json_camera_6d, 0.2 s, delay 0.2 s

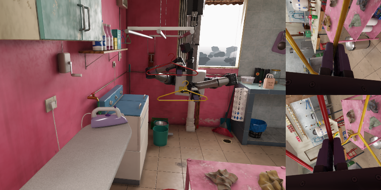R 285 -163 1536, -16 65 -75, 10 76 64, 6. L 428 39 1574, 3 61 -80, -3 80 60, 6. Base. Camera 683, 1 -97 -26
{"right": {"position": [0.285, -0.163, 1.536], "rotation": [-0.983, -0.030, 0.181, 0.095, 0.762, 0.640], "gripper": 0.006}, "left": {"position": [0.428, 0.039, 1.574], "rotation": [-0.999, -0.002, -0.039, -0.025, 0.796, 0.605], "gripper": 0.006}, "base": [0.000, 0.000, 0.000]}

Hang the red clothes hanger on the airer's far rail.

{"right": {"position": [0.374, -0.177, 1.444], "rotation": [-0.989, -0.037, 0.140, 0.018, 0.929, 0.370], "gripper": 0.000}, "left": {"position": [0.428, 0.039, 1.574], "rotation": [-0.999, -0.004, -0.038, -0.026, 0.796, 0.604], "gripper": 0.000}, "base": [0.000, 0.000, 0.000]}
